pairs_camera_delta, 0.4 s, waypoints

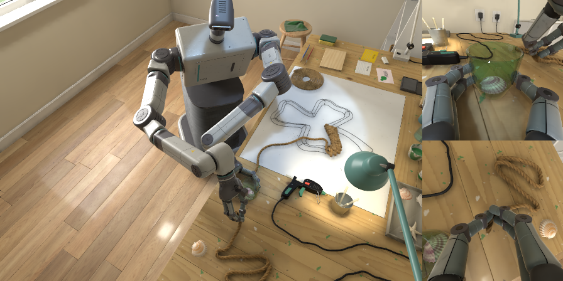R 100 265 925, 31 91 28, -73 42 -55, 0, tips 0 -7 147, 12 2 146, -12 9 149. L 143 195 1018, 57 72 -39, -82 47 -34, 62, tips 0 42 146, 12 -40 146, -12 -36 146. Camera 945, -4 -63 -77

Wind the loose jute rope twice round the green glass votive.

R: position x=-46 y=-10 z=+36 rotation rx=+0.6 ry=-0.9 rz=-0.6 thumb thumb_x=+0 thumb_y=+7 thumb_z=-3 index index_x=+0 index_y=-2 index_z=-1 middle middle_x=+0 middle_y=-9 middle_z=-3 | L: position x=+1 y=+0 z=+0 rotation rx=+0.0 ry=+0.7 rz=+0.6 grip=-14 thumb thumb_x=+0 thumb_y=-17 thumb_z=-2 index index_x=+0 index_y=+13 index_z=-2 middle middle_x=+0 middle_y=+14 middle_z=-2
